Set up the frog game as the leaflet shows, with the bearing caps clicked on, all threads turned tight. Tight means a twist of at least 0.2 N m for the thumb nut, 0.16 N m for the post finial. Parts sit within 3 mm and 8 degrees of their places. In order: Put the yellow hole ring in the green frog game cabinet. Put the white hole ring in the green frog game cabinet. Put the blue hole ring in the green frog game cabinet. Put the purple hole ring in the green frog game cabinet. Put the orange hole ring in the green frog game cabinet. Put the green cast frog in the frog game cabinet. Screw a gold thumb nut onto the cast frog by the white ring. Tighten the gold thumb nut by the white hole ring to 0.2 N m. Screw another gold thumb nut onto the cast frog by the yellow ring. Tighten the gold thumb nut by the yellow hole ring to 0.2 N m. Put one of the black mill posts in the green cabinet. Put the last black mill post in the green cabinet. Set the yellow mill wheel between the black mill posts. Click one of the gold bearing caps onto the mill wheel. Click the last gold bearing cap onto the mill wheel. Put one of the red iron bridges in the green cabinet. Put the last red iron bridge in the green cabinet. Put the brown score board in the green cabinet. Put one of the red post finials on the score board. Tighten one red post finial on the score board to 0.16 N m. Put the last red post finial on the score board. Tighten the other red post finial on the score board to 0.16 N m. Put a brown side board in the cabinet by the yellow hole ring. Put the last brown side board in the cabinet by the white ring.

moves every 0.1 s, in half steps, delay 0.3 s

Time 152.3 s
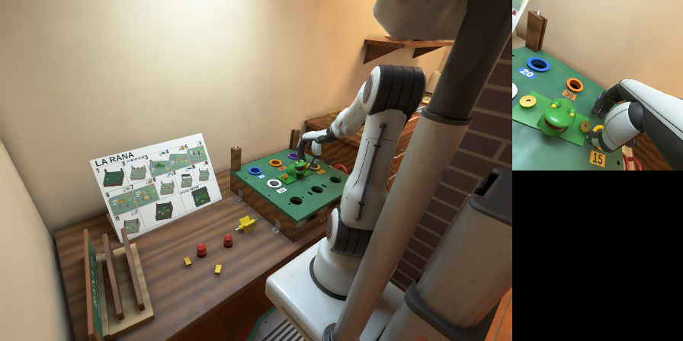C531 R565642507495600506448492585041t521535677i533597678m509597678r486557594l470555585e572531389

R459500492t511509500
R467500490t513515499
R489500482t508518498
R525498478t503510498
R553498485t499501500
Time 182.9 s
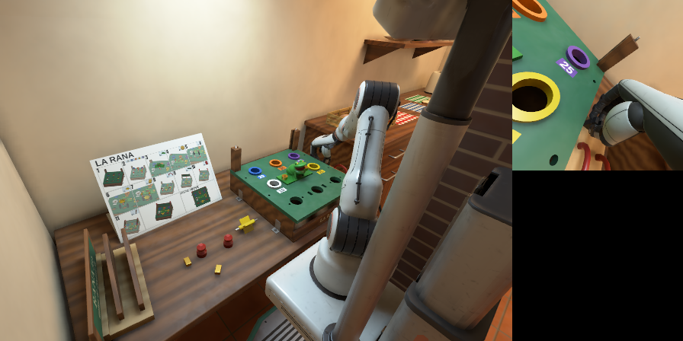C531 R592662543515598513439499579010t521550676i534581678m509582678r486557586l470557578e583546425

R501490498
R499480498
R499468498501500498500r500502499l500501499
R499456496
R497440489500506500500
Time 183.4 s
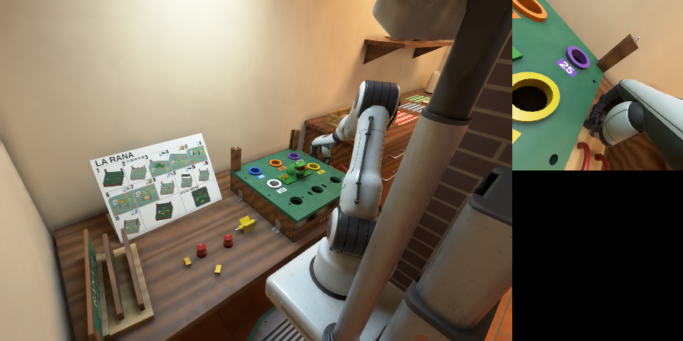C531 R592662543515598513439499579010t521550676i534581678m509582678r486558581l469558573e583546425

R494426477500514500500r500502499
R492418466500520500500
R491410455500526500500
R491416449500532500500
R489432448500534500500
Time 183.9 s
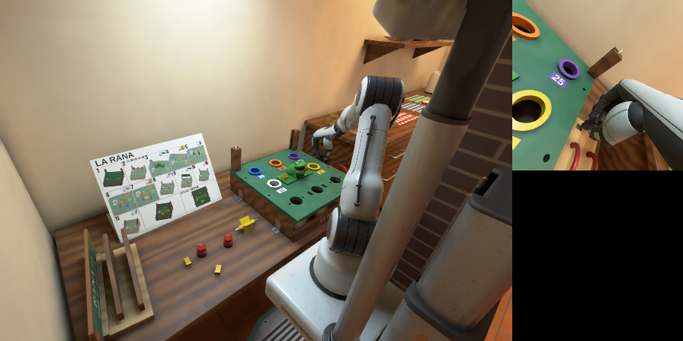C531 R592647539517598512444499583010t521550676i534581678m509582678r486561580l469560572e579539414

R487454448500534500500
R489472446498534499500
R488484444498534499500
R488490444498536499500
R487494446498536499500
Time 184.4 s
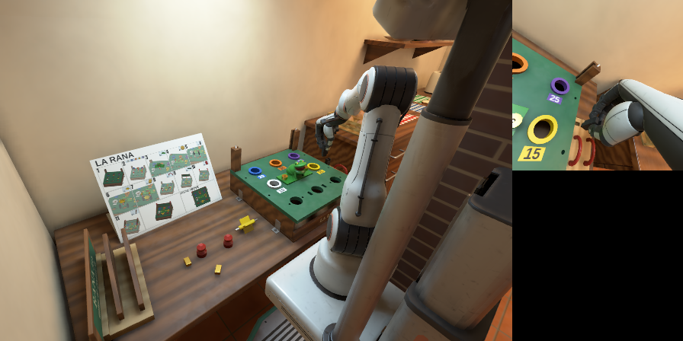C531 R589630527519598508469498595010t521550676i534581678m509582678r486561579l469560572e573533396

R487496446498536499500
R489498446498534499500
R489498446499534498500
R490500445499536498500
R490502445498536499500
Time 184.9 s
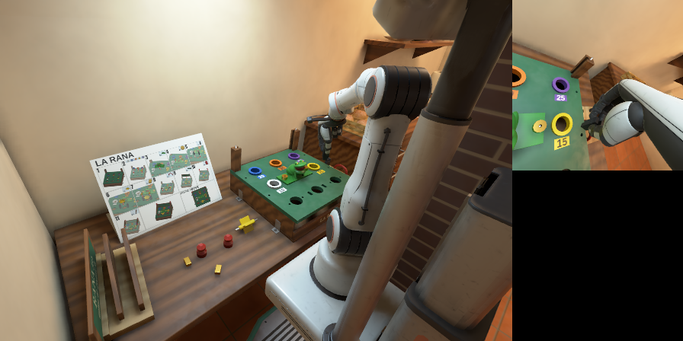C531 R586627512520598501503498600010t521550676i534581678m509582678r486561579l469560572e570531380

R489502446498534499500
R489504446498534499500
R490504445498536499500
R489504446498536499500
R491504449498536499500
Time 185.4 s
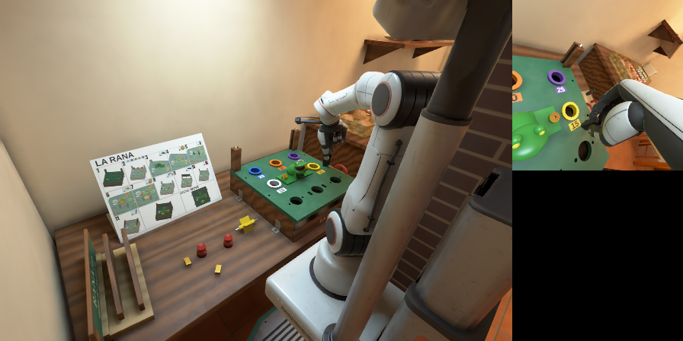C531 R584627497520598496535497593010t521550676i534581678m509582678r486561579l469560572e570531369

R491506447496536499500
R491508447496534499500
R490512451496530499500
R493520460496524499500
R496526474496516499500
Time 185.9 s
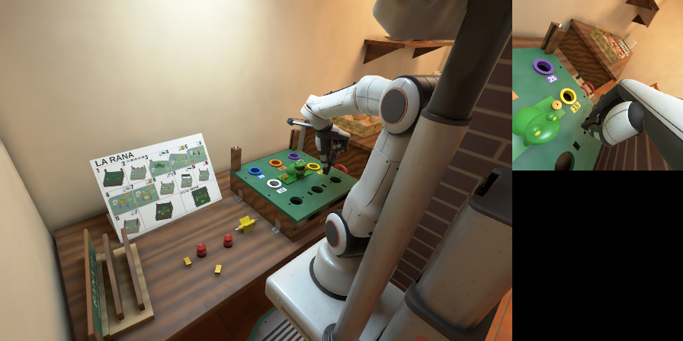C531 R581628482517598491565496576010t521550676i534581678m509582678r486561579l469560572e572531364

R498524487496510501500
R499516496
hold
R500502500
hold
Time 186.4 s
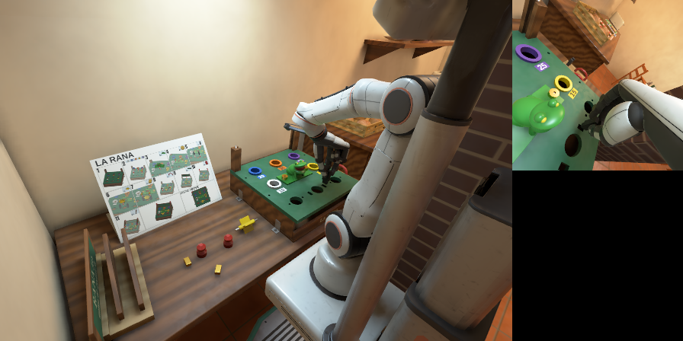C531 R579633473516598487579496562010t521550676i534581678m509582678r486561579l469560572e573531365

hold
hold
hold
hold
R500500500
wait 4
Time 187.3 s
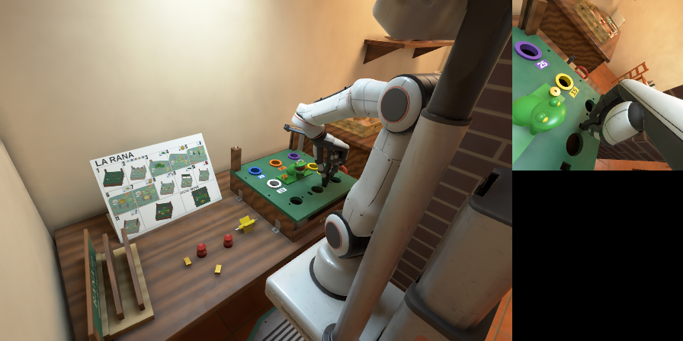C531 R579634473515598486579496561010t521550676i534581678m509582678r486561579l469560572e572531366

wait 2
R500500500501500498500
R499502502
R499504502
R500506500
R500508500
R500510500
R500506500
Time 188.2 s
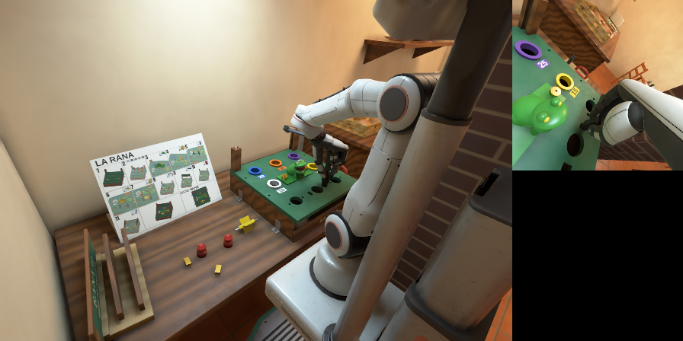C531 R579635473516598486579496561010t521550676i534581678m509582678r486561579l469560572e572531367

R500502500
hold
hold
hold
hold
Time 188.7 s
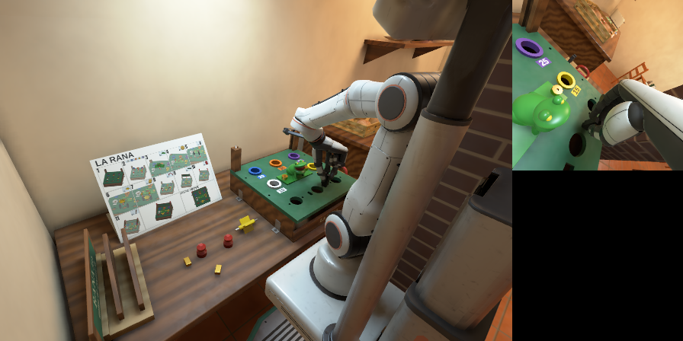C531 R579638473516598486579496561010t521550676i534581678m509582678r486561579l469560572e572531368

R500500500
R500504500
R500508500
R501510498
R501510498
hold
R500502500
hold
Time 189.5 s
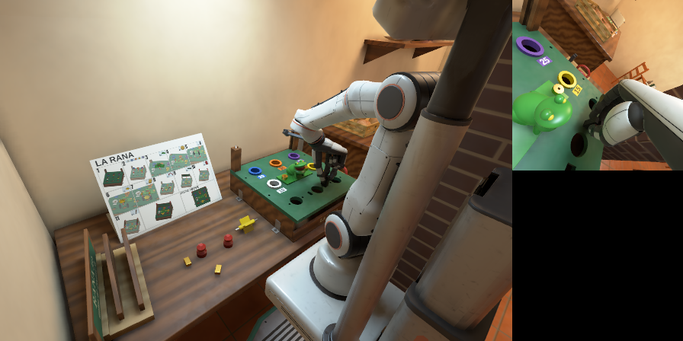C531 R579639473516598486579496561010t521550676i534581678m509582678r486561579l469560572e572531369

hold
Rt501511497i499494498m500495498
R501500498t499500500i500499500m500499500
Rt500499500i500501500m500501500
R500498500t500499500i500502500m500502500
Rt500499500i500502500m500502500
R500496500t500498500i500503500m500503500
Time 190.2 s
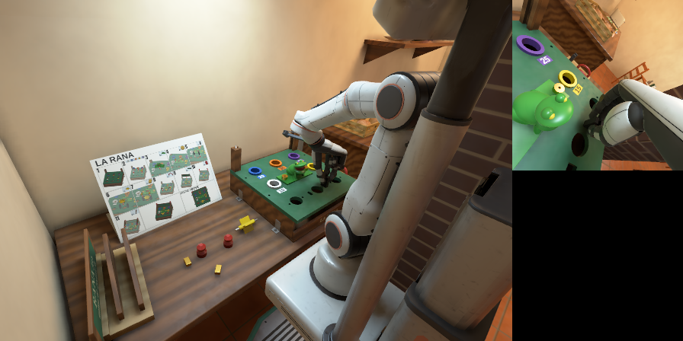C531 R579640473516598486579496561012t521548677i534582678m509583678r486561579l469560572e571531369

R500488500t501491500i500509500m500508500r500498505l501498504
R500478500i500509500m500508500l500498504
R501468498t500495500r500497510l501497508
R500462500t500499500r500499506l500499505
R502460501r500500505l501500504
R502464501r500500503l501500502
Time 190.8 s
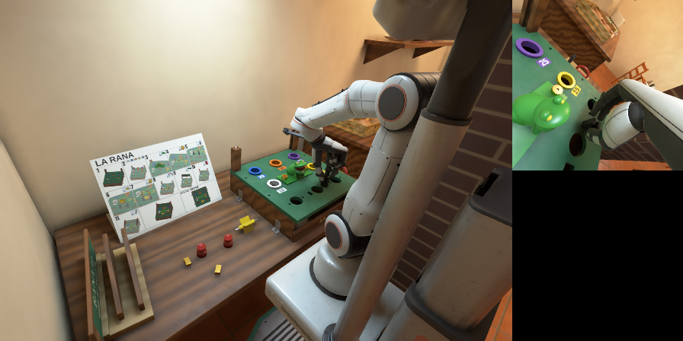C531 R579637473516598486579496561031t521540677i534592678m509592678r486559584l469558576e572531368

R500474500i499500500r500500503l501500502
R500486500l500500502
Rr500499502l500500502
R500498500
Rl501499501
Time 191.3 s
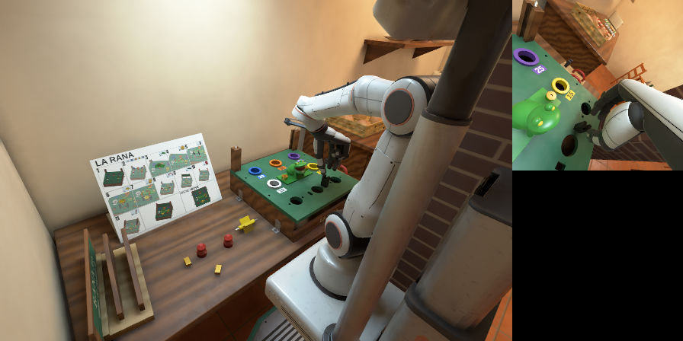C531 R579628473516598486579496561032t521540677i534593678m509593678r486558592l470556582e573531364

Rr500500501l501499501
hold
Rt500494501i500508502m499495497
Rt500478503i497526504m498478480
Rt500459501i496543501m499468452
Rt500454498i492542497m501475443
Rt500466495i492529494m502491456
Ri492514496m501499479
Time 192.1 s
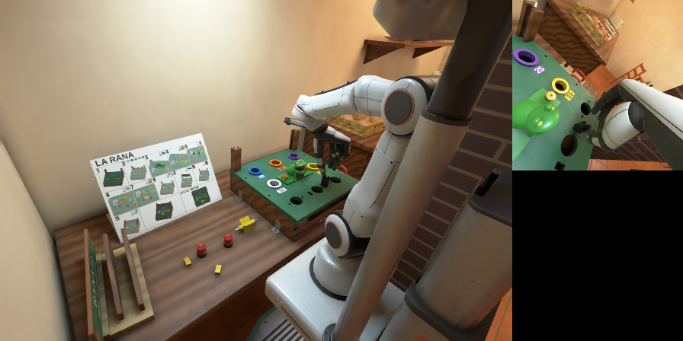C531 R579627473516598486579496561040t521532678i533603681m508585672r486557594l470555584e573531364

Ri496505498m500499492
Rt500498500m500501494
Rm500502495
hold
Rt500509502i499497501
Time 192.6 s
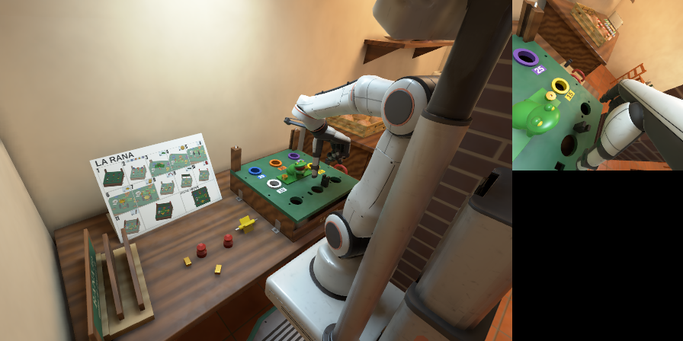C531 R579627473516598486579496561098t521485675i522648676m509560611r486557594l470555584e573531364

R503500505t500514502i499491501
R506500514t500515501i500488501
R513502533502500501500t500511500i500491500
R519506554503500503500t500509499i500495498
R524510572505500506500t500511500i500494499
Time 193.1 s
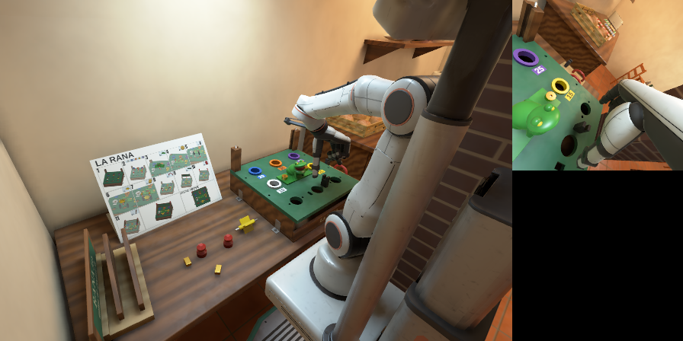C531 R579627473516598486579496561088t521492677i521641678m509562606r486557594l470555584e573531364

R528512586505500506500t500512500i500490500
R531516589507500504500t500512500i500489500
R533520592507500504500t500510500i500489500
R533520592509500505500t500509500i500490500
R531522589509500505500t500509500i500489500
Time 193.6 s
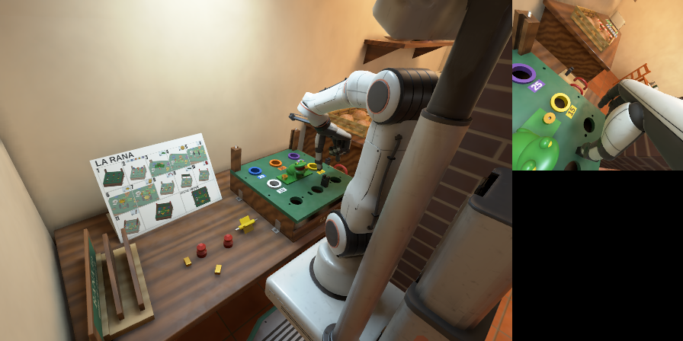C531 R584630490513598488579497561062t521510677i521626678m509562606r486557594l470555584e569530378

R530522587509500505500t500509500i500488500
R529522588509500505500t500509500i500488500
R531522591509498505500t500508500i500494500
R531522589507498504500t500502500i500494500
R531524589507500504500t500503500
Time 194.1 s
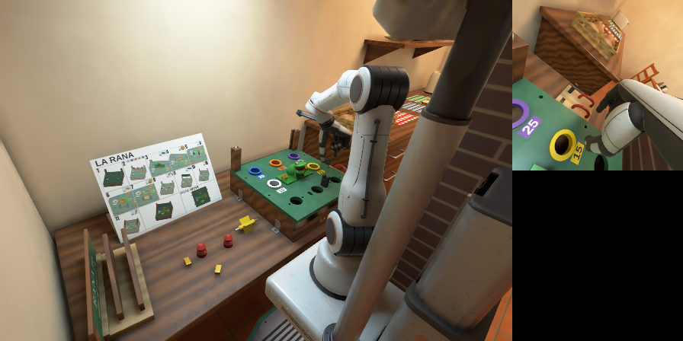C531 R594636517507599493579499561036t521527677i521607678m509562606r486557594l470555584e569535404

R530526587509500505500t500504499i500492499m500500499r500500499l500500499
R528528580509500505500t500501500i500499500m500501500r499500500l500500501
R525530570507500504500t500501500m500500501
R518532551506500502500m500500501l500500501
R510530530506500500500
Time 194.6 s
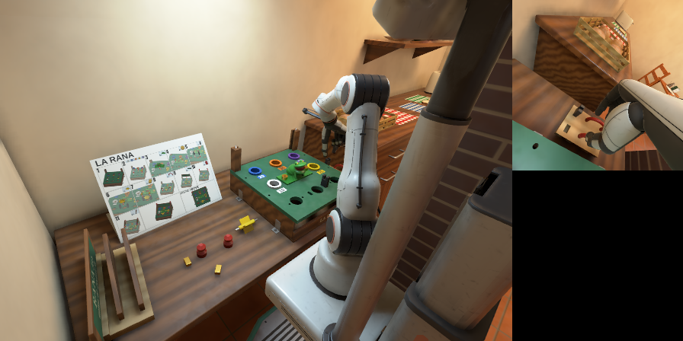C531 R601643540502600496579501561026t521533677i522599678m509562605r486557594l470555584e572542421

R502520513
R499510502
hold
R499498498502500501500
hold
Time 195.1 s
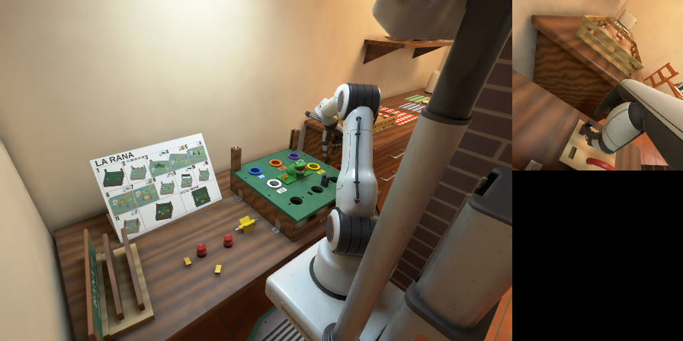C531 R606651552500600499579501561025t521534677i522600678m509562606r485557594l470555585e574550432

hold
hold
hold
R499496496
hold
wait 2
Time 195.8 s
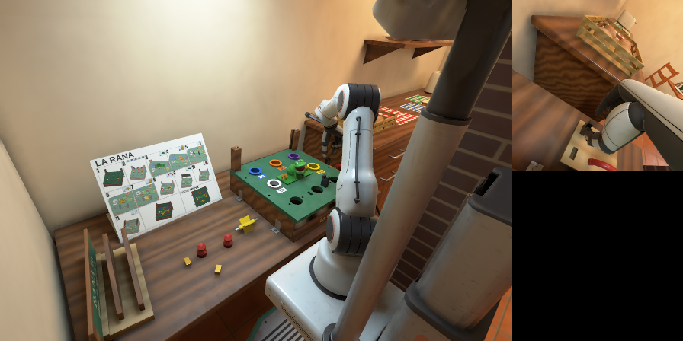C531 R605652552500600500579500561025t521534677i522600678m509562606r485557594l470555585e574550432

R501500498
R501506498
R501516498
R499526496
R499532496
R499530498500502500500
R500522500
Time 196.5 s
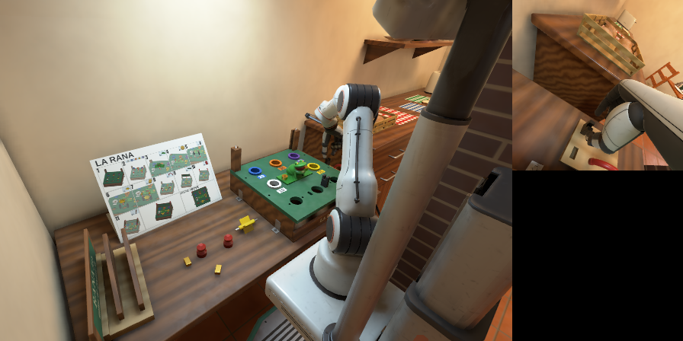C531 R606654552500600500579500561025t521534677i522600678m509562606r485557594l470555585e574550432

R500514500
R501508498
hold
hold
R499498498
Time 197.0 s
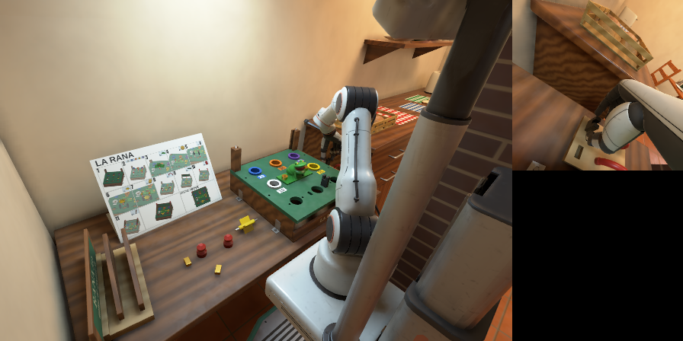C531 R606661552500600500580500561025t521534677i522600678m509562606r485557594l470555585e574552435

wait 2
Rt500505500i500494500
hold
Rt500505500i500493499
Rt500504500i500493499
Rt500504500i500494500
Rt500504500
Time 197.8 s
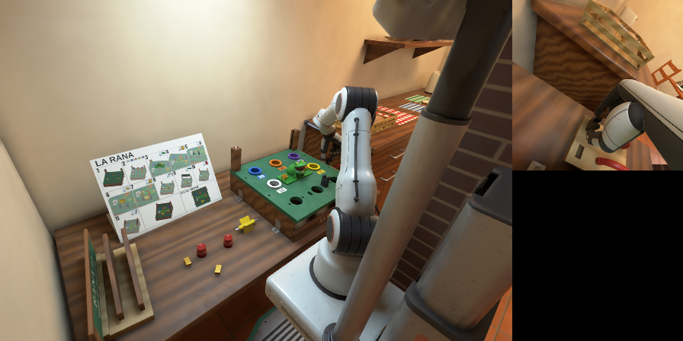C531 R605662552500600500580500561020t521537677i522596679m509562606r485557594l470555585e574553435

Rt500504500i500496500
Rt500503499i500496499
Rt501511497i502488496m500500497r500500497l501501497
Rt502519494i503480493m500499495r500500496l501501496
Rt502522493i504479492r500500496
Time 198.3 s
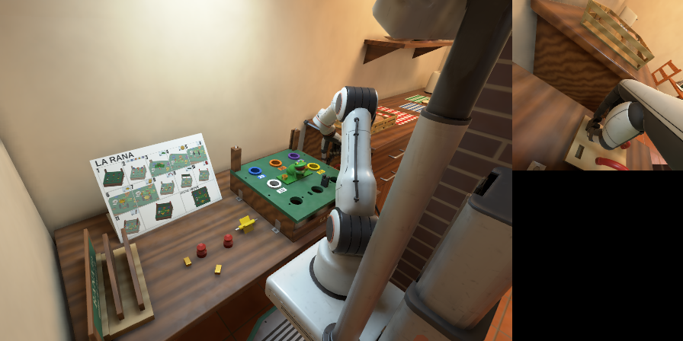C531 R605662552500600500580500561012t522542677i522589679m509562606r485557594l470555585e574553435

Ri503479493m500500495r500500496l501501496
Rm500500495r500500496
Rr500501496l501501497
Rm500500496r500501496l500501497
Rm500500496r500501496l500501497
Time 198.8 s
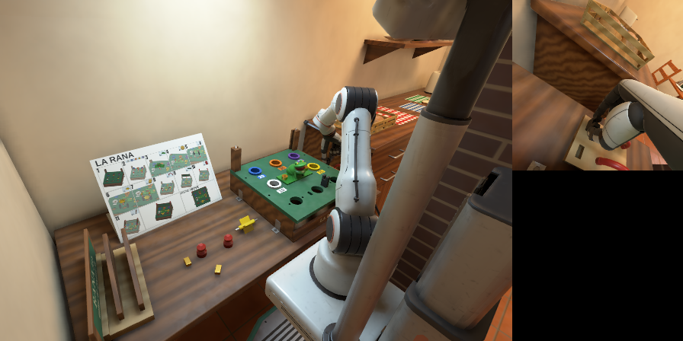C531 R605662552500600500580500561009t522544676i523587678m509561599r486557589l470557580e574553435

R501494498
R501488498m500500496r500501496l500501497
R501480498
R499470496m500501497r500501497l500501497
R497456495m500502498r500502498
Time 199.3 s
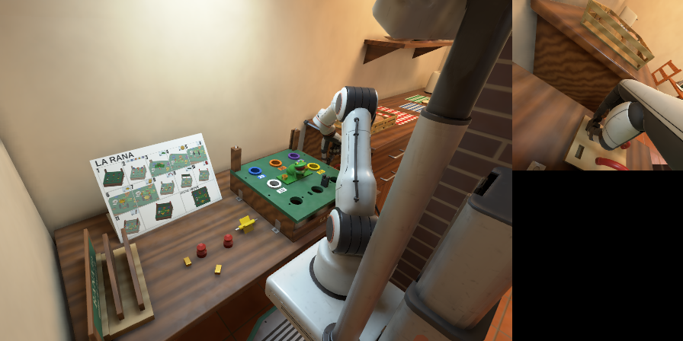C531 R606662552500600500580500561009t522544676i522587678m509562594r486558583l469558575e574553435

R494444486500506500500
R486438471500514500500
R479436452500520500500
R471434437500528500500
R468434427498534499500
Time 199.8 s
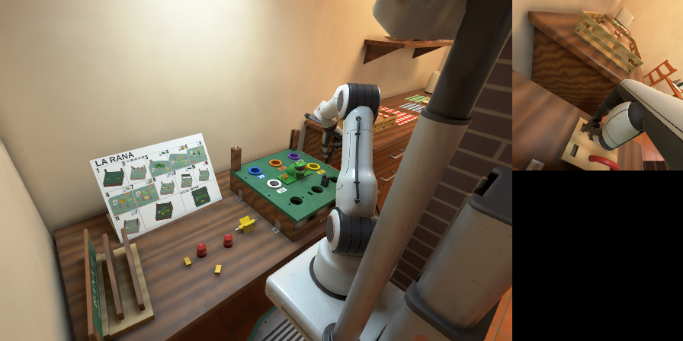C531 R604650549500600501583500556010t522544676i522587678m509564590r486560580l469560572e573548429

R467434425496534499500
R465440424496534501500
R465448422498536501500
R467462425498536499500
R467472425496534499500
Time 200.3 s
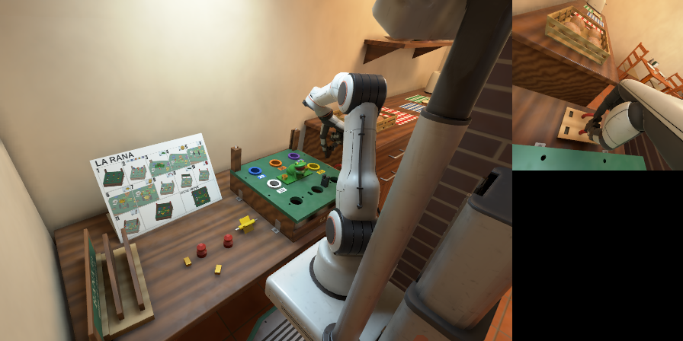C531 R597634533500600501595499533010t522544676i522587678m509564590r486560580l469560572e569541418

R467476425496534501500
R465478422496536501500
R465480422496536501500
R467482425496536501500
R468480427496534501500
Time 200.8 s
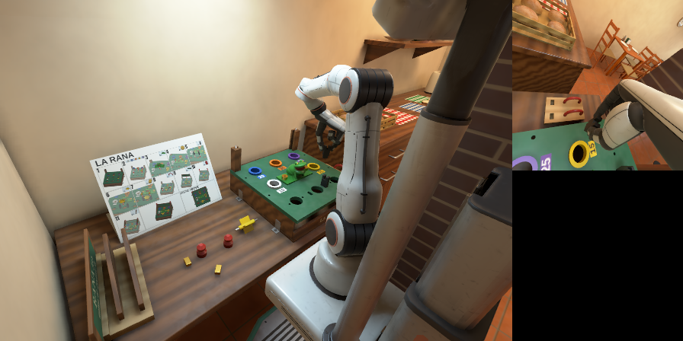C531 R587625513501600502600499500010t522544676i522587678m509564590r486560580l469560572e566536407

R467480425496536501500
R467480425496536501500
R467482425496534501500
R467488423498536501500
R467494425498536501500
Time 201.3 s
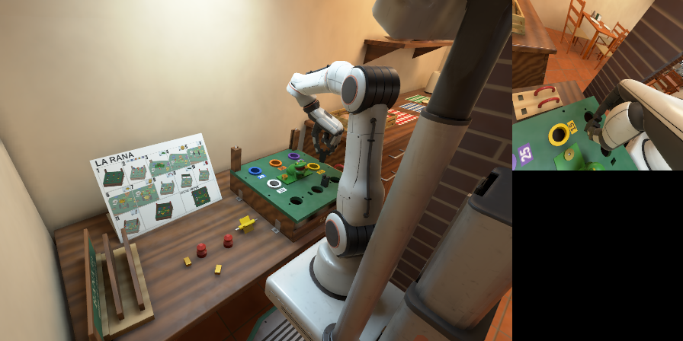C531 R578619492501600501594499467010t522544676i522587678m509564590r486560580l469560572e565534399

R467510425496534501500
R468528425496536501500
R468544427496534501500
R470552434498532501500
R477552447498526501500
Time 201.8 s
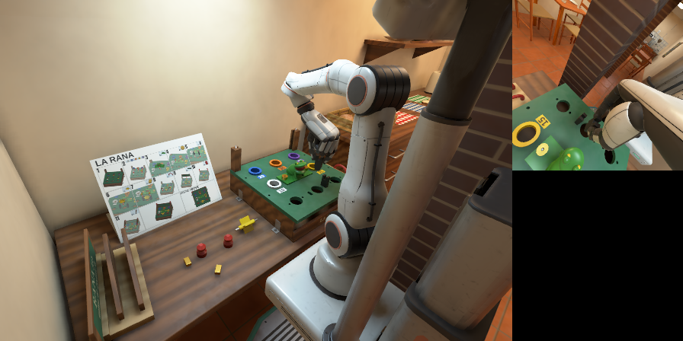C531 R568619472502600501578499438010t522544676i522587678m509564590r486560579l469560572e565532392

R486548464498516501500
R493534481497508503500
R498518493
R501508498
hold
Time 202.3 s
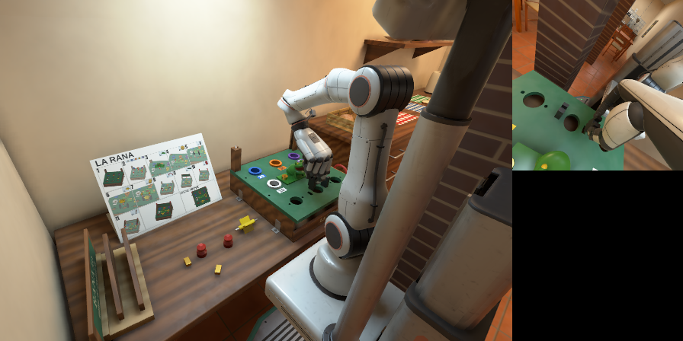C531 R562632458502600500562499422010t522544676i522587678m509564590r486560580l469560572e565531389

R502498501500500500500
hold
R501498498
hold
hold
hold
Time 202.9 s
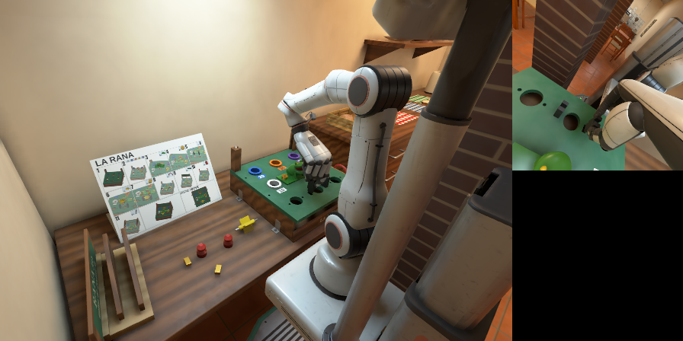C531 R562634458501600499562499421010t522544676i522587678m509564590r486560579l469560572e565532390

hold
hold
hold
R501500502
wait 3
R502500501
R501502504499500498500
R501504504
R500508500t501520494i504478493r499501500
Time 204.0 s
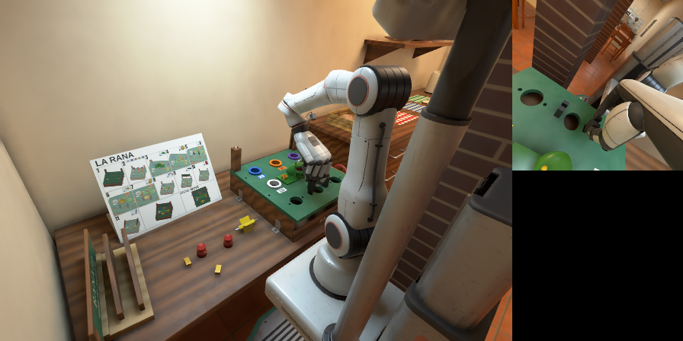C531 R562634458501600499562499421010t522544676i522587678m509564590r486560579l469560572e565532390

R501510498
R501508498
R501506498
hold
R500506500
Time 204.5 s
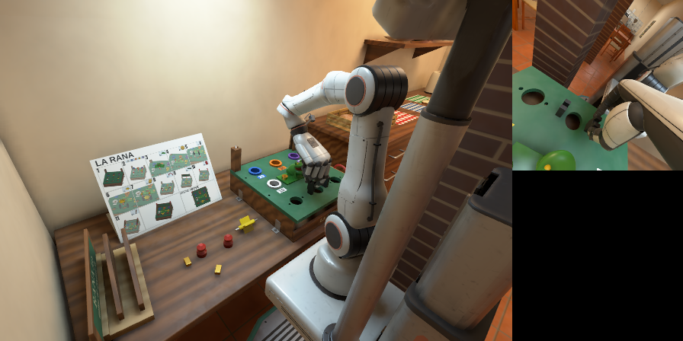C531 R562636459502600498562497421010t521544676i523587678m509564590r486561580l469560572e564532392

hold
hold
R500504500
R500502500
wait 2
R499502498
hold
R501502498
R503502497
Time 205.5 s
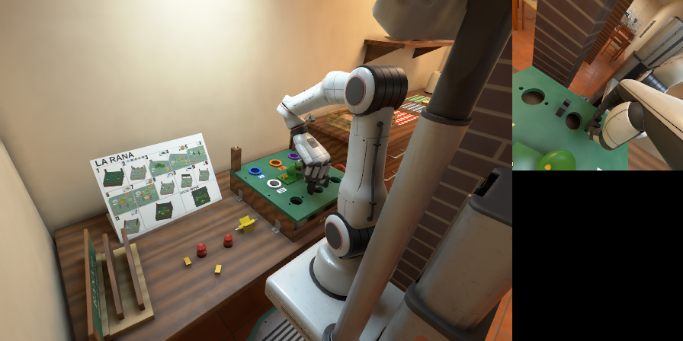C531 R562636459502600498562497421010t521544676i523587678m509564590r485561580l469560572e564532392

R504502499
Rt503521494
R504502501
R502502501
R499502502
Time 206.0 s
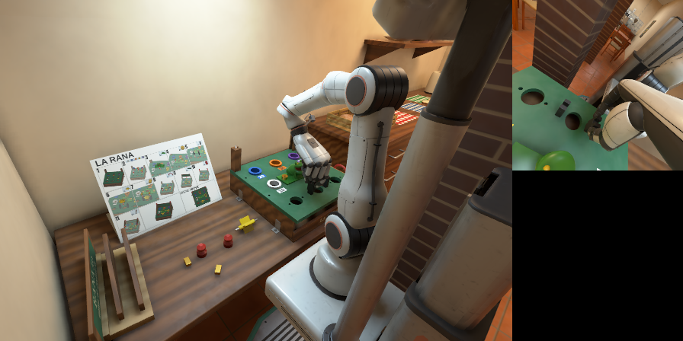C531 R562636458502600499562498421010t521544676i523587678m509564590r485561580l469560572e564532392

hold
R498502501
R496504501
R496504499
R497502495
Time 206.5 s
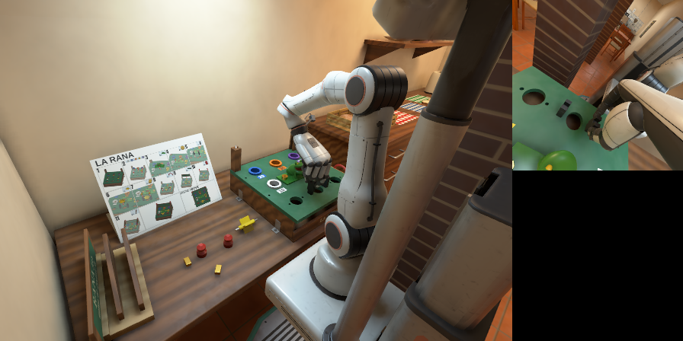C531 R562636459502600498562497421010t521544676i523587678m509564590r485561580l469560572e564532393

hold
R501502496
R504502495
R506502495
R505502497
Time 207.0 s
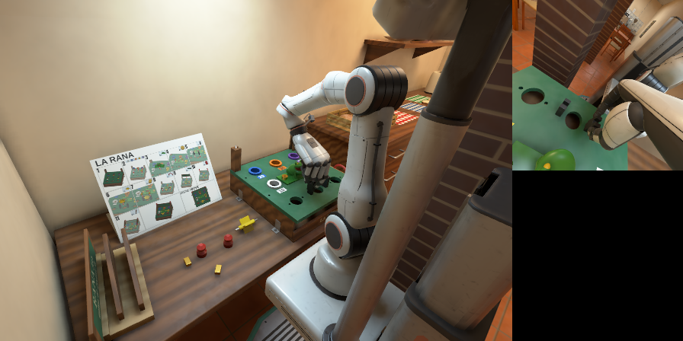C531 R561636459502600499562497421010t521544676i523587678m509564590r485561580l469560572e564532392

R506502502
R503502503
R501502502t504521494
R499502504
R497504503
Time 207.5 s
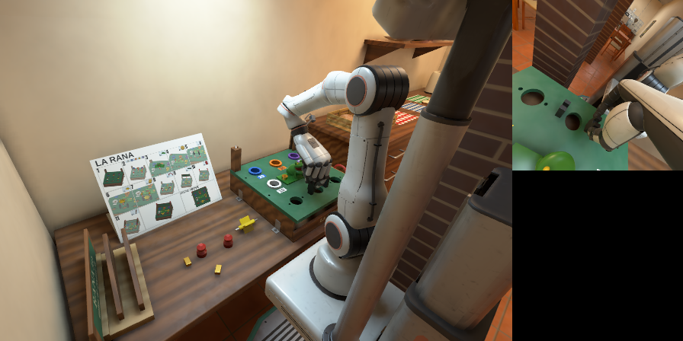C531 R562636458502600499562498421010t521544676i523587678m509564590r485561580l469560572e565532392

R496504501
R496502499
R499502498
R501504496
hold
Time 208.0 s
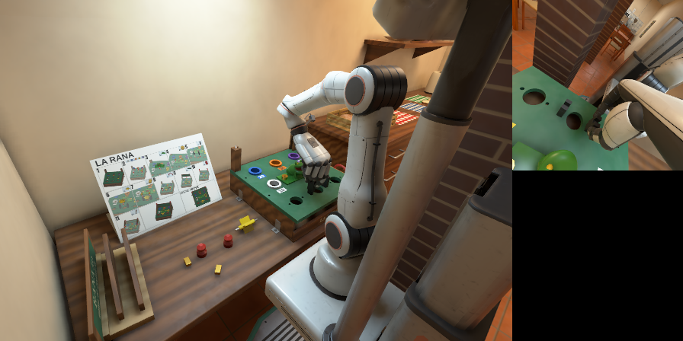C531 R562636459502600498562497421010t522544676i523587678m509564590r485561580l469560572e564532393

R501506498
R501508498
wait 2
R501504498
R501502498
R501498498
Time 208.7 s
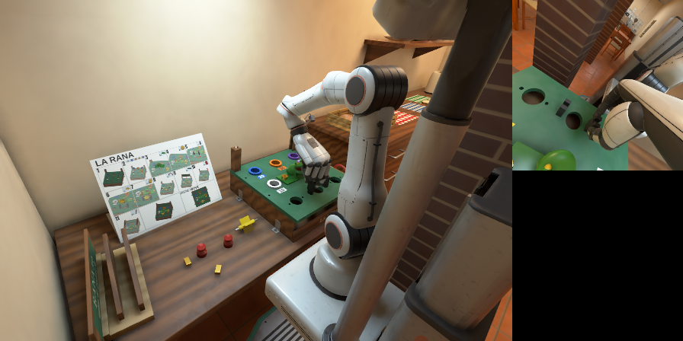C531 R562636459502600499562498421010t522544676i523587678m509564590r485561580l469560572e564532392

R502492499
R502490499
R500490500
hold
hold
hold
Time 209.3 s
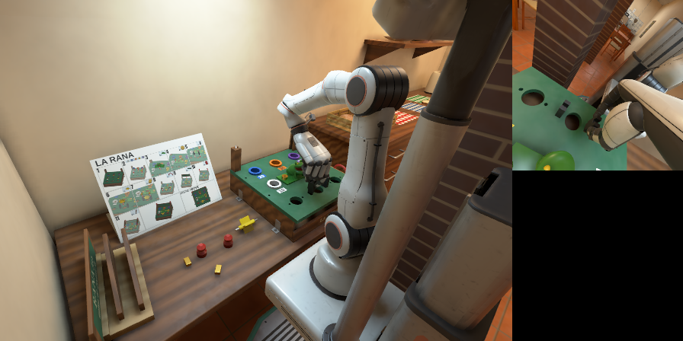C531 R562635459502600498562497421010t523544676i523587678m509564590r485561580l469560572e564532392

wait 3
R501500498499500502500
R501502498499502504500
R500506500
R500510500
R501508498
R501504498
